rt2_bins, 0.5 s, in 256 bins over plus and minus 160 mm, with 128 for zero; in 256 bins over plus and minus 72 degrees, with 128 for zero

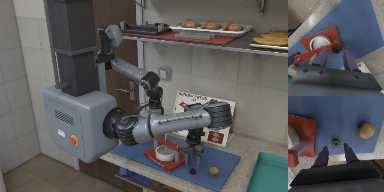R 402 -312 65, 0 0 -100, 25 -97 0, 50. L 433 -44 166, -1 0 -100, 62 78 0, 50. Base. Camera -685 -994 951, 68 63 -38, 67 -74 -3

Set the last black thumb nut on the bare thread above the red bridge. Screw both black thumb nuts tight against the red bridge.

0 128 127 120 128 128 128 121 128 128 126 128 128 128 119 128 128 128
